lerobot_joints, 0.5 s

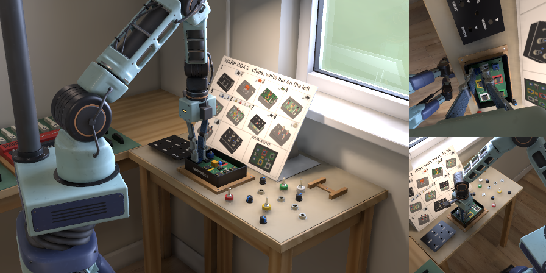R joints -11 45 34 107 -39 40 -40, 409 290 862, 1 1 -100, 95 31 1, 15. Torso joints 384. Base. Camera -163 -1256 1650, 33 85 -41, 93 -36 0
{"j1.pos": -10.9, "j2.pos": 45.3, "j3.pos": 34.3, "j4.pos": 106.9, "j5.pos": -38.9, "j6.pos": 39.5, "j7.pos": -39.6, "grip.pos": 11, "t1.pos": 383.8, "forward.pos": 0.0, "left.pos": 0.0, "turn_left.pos": 0.0}

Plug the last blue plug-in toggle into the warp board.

{"j1.pos": -10.7, "j2.pos": 45.4, "j3.pos": 34.2, "j4.pos": 107.0, "j5.pos": -38.8, "j6.pos": 39.5, "j7.pos": -39.9, "grip.pos": 6, "t1.pos": 382.4, "forward.pos": 0.2, "left.pos": 0.1, "turn_left.pos": 0.0}
